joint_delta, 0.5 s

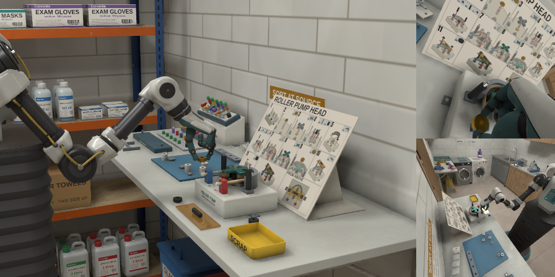R joints 29 5 104 -5 -97 13, 540 -286 130, 0 0 -100, 96 -29 0, 10, tips 16 29 124, 16 65 125, 7 44 64, -9 41 57, -21 40 52. Torso joints 433. Base. Camera -99 -1666 554, 42 88 -24, 90 -43 0

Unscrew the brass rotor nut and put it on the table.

R441521562777491204490t501516495i502484495m500501499r499502499l500502499 B500500500
